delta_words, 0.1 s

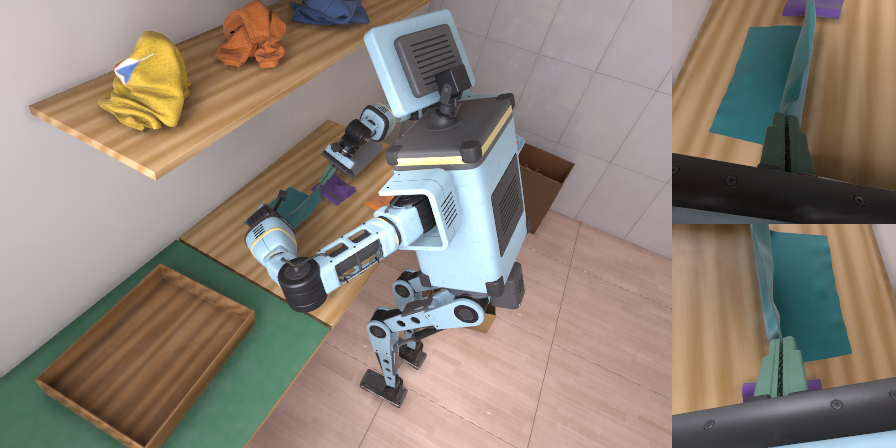R 60 1030 1276, -51 79 -35, -82 -31 49, 2. L -73 1042 1070, 17 67 72, 81 32 -49, 2. Base. Camera 1149, 7 69 72, 99 -10 0

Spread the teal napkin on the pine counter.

R right 15 down 18 near 9 tipnear 1 tipright 1 close 2 L right 16 down 17 near 8 tipaway 0 open 3 B500500500
